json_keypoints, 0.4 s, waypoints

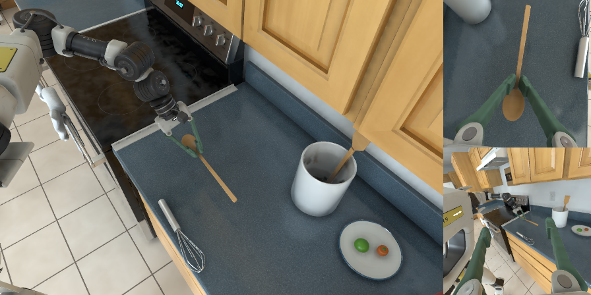R 447 -122 447, -10 99 -11, 99 10 -1, 124. L 411 576 107, 49 -19 -85, -70 -66 -26, 7. Camera 594 -23 913, -10 61 -79, 99 16 -1
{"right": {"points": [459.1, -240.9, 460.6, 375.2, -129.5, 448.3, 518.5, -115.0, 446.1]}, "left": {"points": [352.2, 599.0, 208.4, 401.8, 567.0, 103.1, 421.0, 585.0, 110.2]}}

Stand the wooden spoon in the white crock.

{"right": {"points": [459.0, -241.1, 460.2, 375.2, -129.8, 448.0, 518.4, -115.3, 445.7]}, "left": {"points": [462.5, 599.8, 303.7, 530.5, 597.5, 204.4, 543.6, 608.2, 215.1]}}
